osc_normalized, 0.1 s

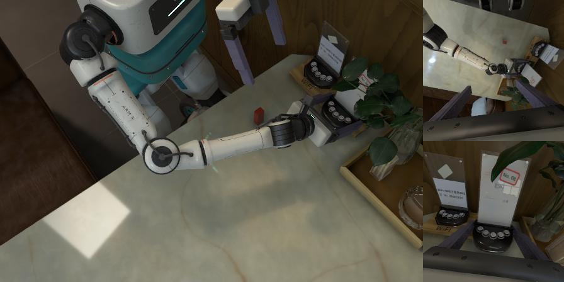R 570 140 56, 28 84 -47, 95 -31 1, 108. L 421 -48 387, 42 -8 -91, -6 99 -12, 128. Base. Camera 754 -599 1216, -33 34 -88, 80 60 -6

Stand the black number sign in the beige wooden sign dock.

[0.025, 0.073, -0.005, 0.048, -0.010, 0.000, -0.52, 0.000, 0.000, 0.000, 0.000, 0.000, 0.000, -0.99, 0.000, 0.000, 0.000]
